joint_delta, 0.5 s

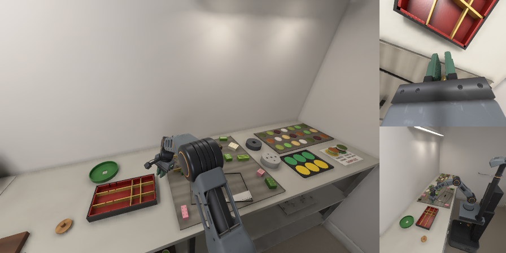R joints -7 39 86 21 56 47, 573 118 84, -2 30 -95, 80 58 17, 13. Torso joints 490. Base. Head -18 31. Camera 26 138 691, 81 -27 -51, -31 -95 0

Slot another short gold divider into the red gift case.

R649592355599625689519 B500500500
